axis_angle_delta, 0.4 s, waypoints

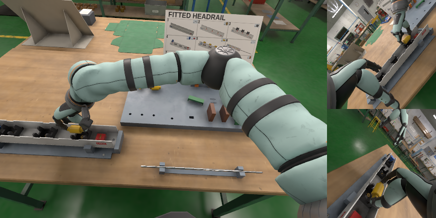R 466 133 63, -1 -1 -100, 34 94 -1, 25, tips 13 13 105, 13 64 105, 5 38 53. L 423 339 132, 0 0 -100, -90 43 0, 81, tips 13 10 103, 18 -89 104, 3 -90 105. Base. Head -18 42. Camera 145 -22 468, 61 -23 -76, -30 -95 5

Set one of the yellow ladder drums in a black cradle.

right position: 0.1 0.0 -0.8; rotation: 0.81 -0.54 -0.24 0.4; gripper: 1.0; thumb: 0.1 1.1 -0.1; index: 0.1 -1.0 -0.1; middle: 0.0 0.0 0.0
left position: 0.0 -0.1 0.0
base: 0.0 0.0 0.0
